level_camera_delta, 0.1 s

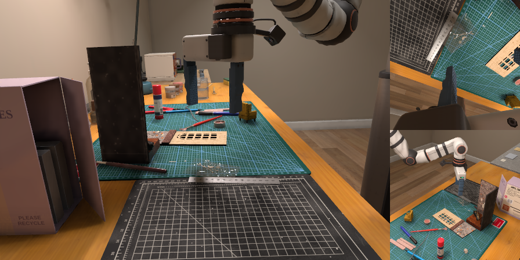R 61 107 459, 0 100 0, -69 0 72, 96. Camera 228, -1 31 95, 100 4 0

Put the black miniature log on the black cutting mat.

R495501503499504502500
